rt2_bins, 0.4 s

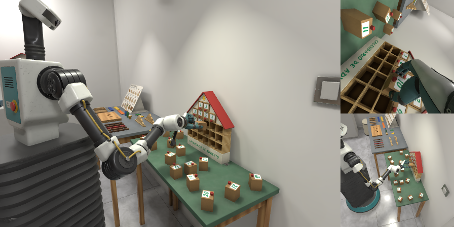R 586 -427 187, 78 -57 -25, 58 81 -2, 40, tips 15 19 124, 24 74 125, 6 74 125, -10 43 56, -22 41 51. Base. Camera -318 -856 506, 80 54 -24, 56 -83 -2

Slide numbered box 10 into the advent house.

0 138 126 131 128 126 129 188 128 128 128 128 128 128 128 128 128 128 128 128 128 128 128 128 128 128
